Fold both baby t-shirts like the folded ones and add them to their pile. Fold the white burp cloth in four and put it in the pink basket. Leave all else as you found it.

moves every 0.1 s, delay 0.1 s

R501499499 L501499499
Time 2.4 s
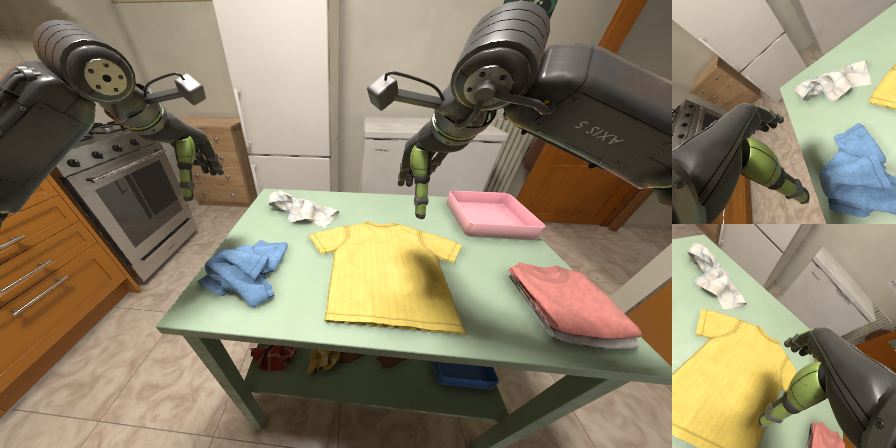C535 R533547343499600499503501600096t515488623i521606624m504606625r487607622l472604602e600527292 L431548359500600500498500400096t515512623i521394624m504394625r487393622l472396602e387543290

R501497499 L501496499
R501490499e500492500 L500490499e500492500
R500482499e500483500 L500482499e500483500
R500475499e499478500 L501476499e500478500
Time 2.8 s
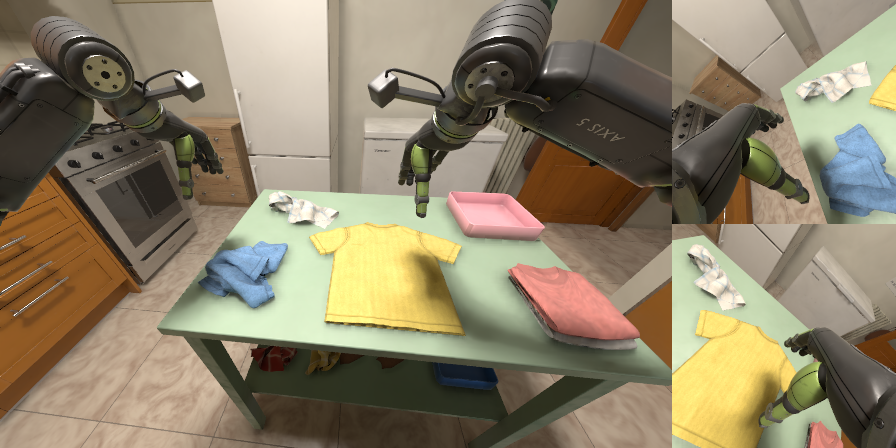C535 R533547343499600499503501600096t515488623i521606624m504606625r487607622l472604602e600528292 L431547359501600500498500400096t515512623i521394624m504394625r487393622l472396602e387544290

R500475499e499478500 L501475499e502478501
R501478499e500480500 L501477499e501480501
R501479499e500480500 L501478499e500480500
R501480499e500481500 L501479499e500481500
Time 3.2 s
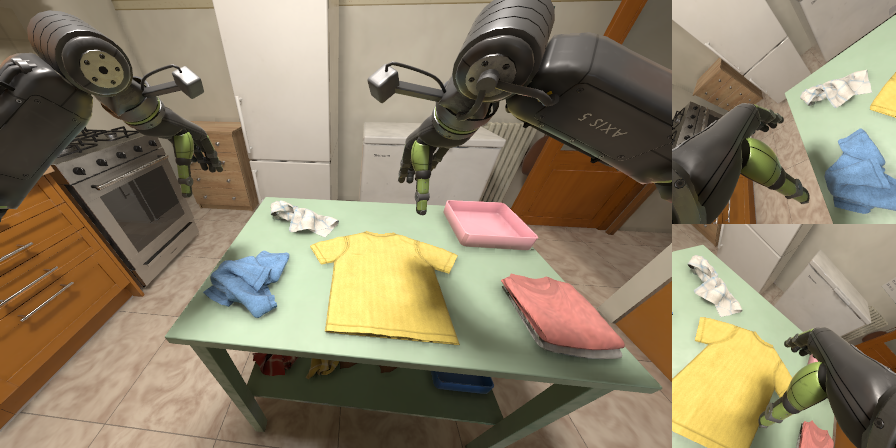C535 R533546343500600499503501600096t515488623i521606624m504606625r487607622l472604602e599527292 L431546359501600500498500400096t515512623i521394624m504394625r487393622l472396602e388543290

R500480498e500481500 L500480498e500481500
R500481498e500482501 L500481498e500482500
R500483499e501483501 L500483499e499483500
R501489499e502487500 L501489499e498487499
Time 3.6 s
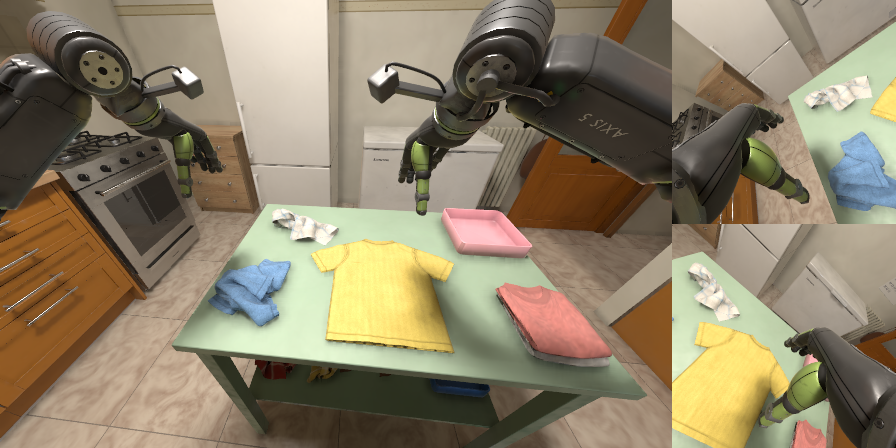C535 R533546343499600499503501600096t515488623i521606624m504606625r487607622l472604602e599527292 L431546359500600500498500400096t515512623i521394624m504394625r487393622l472396602e388543290

L501496499
hold
hold
hold
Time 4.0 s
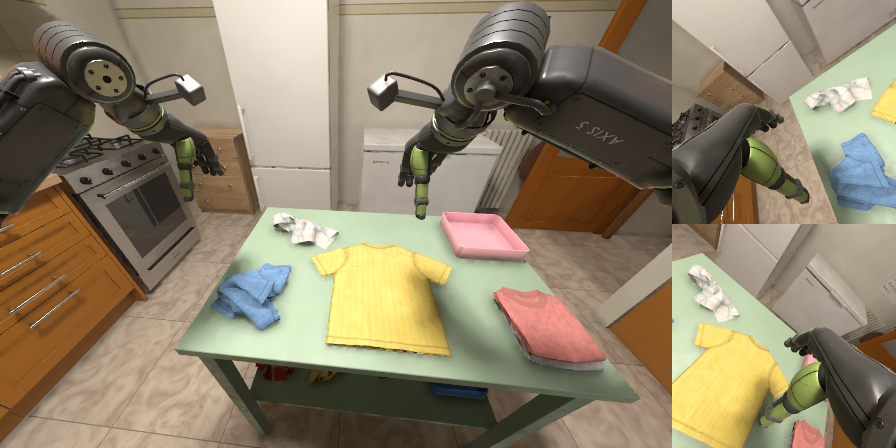C535 R533548343499600499503501600096t515488623i521606624m504606625r487607622l472604602e600527292 L431548359501600500498500400096t515512623i521394624m504394625r487393622l472396602e387543290

hold
B500496498
B501484494
B503468488
B504456483
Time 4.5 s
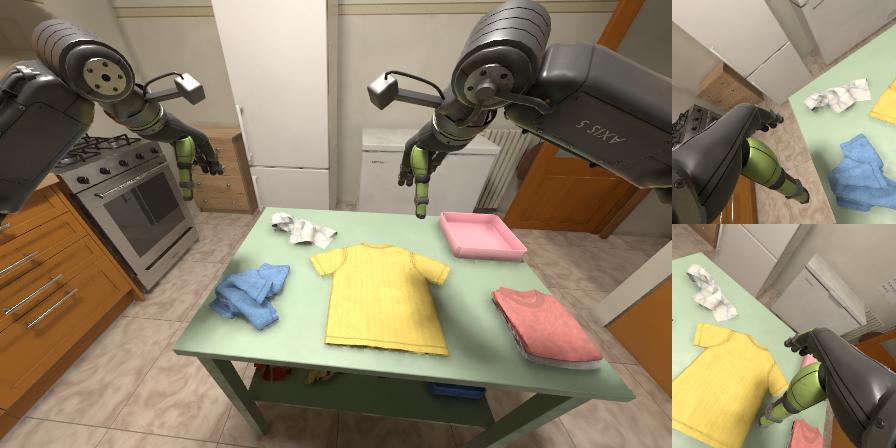C535 R533547343500600499503501600096t515488623i521606624m504606625r487607622l472604602e602526292 L432548359501600500498500400096t515512623i521394624m504394625r487393622l472396602e389543290

B504450480
B503452482
B503462486
B502478492
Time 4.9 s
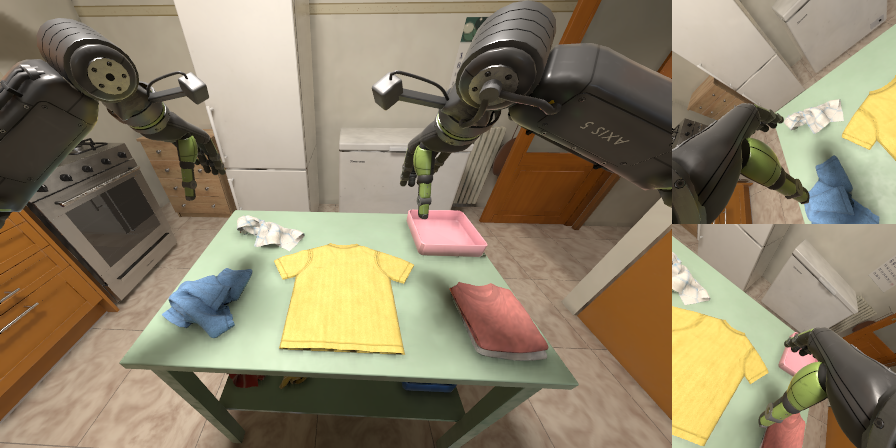C536 R533548343499600499503501600096t515488623i521606624m504606625r487607622l472604602e599527291 L432547359500600500497500400096t515512623i521394624m504394625r487393622l472396602e386543290

hold
hold
hold
hold
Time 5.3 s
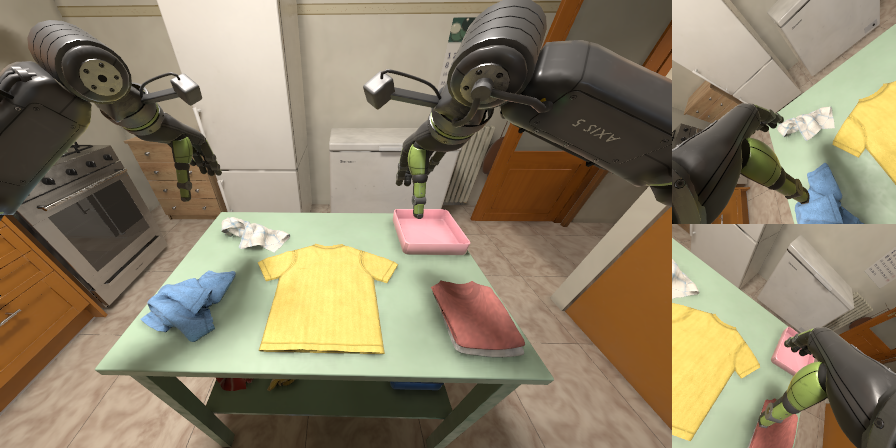C535 R532547343500600499502501600096t515488623i521606624m504606625r487607622l472604602e599526292 L430548358501600500498500400096t515512623i521394624m504394625r487393622l472396602e386543289

hold
hold
hold
hold
